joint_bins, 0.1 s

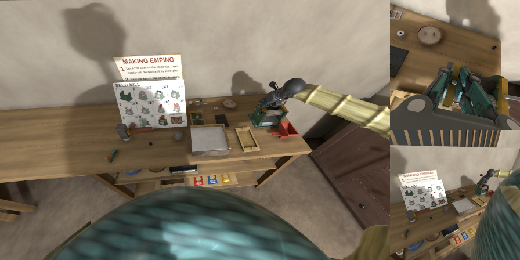R joints 92 62 84 107 69 56 38, 837 -319 157, 55 14 -82, 25 -97 0, 17. Torso joints 631. Camera 127 10 675, 63 10 -77, 15 -99 0

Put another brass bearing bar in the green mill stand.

125 128 130 128 127 128 128 1 128
